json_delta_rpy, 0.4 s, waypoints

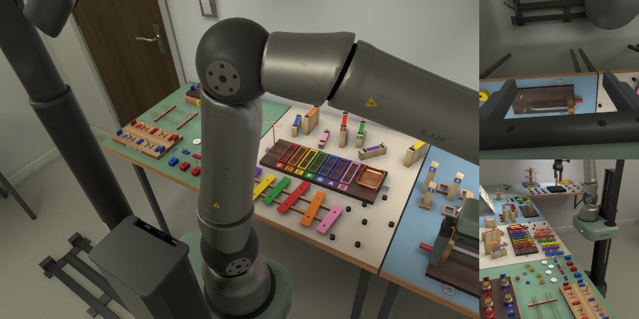R 152 -393 318, 0 0 -100, 0 100 0, 110. Base. Camera -235 -284 810, 59 48 -65, 55 -83 -12

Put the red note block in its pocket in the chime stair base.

{"arm": {"position": {"x": 110.7, "y": 95.6, "z": -24.1}, "rotation": {"roll": 0.0, "pitch": 0.0, "yaw": 0.1}}}
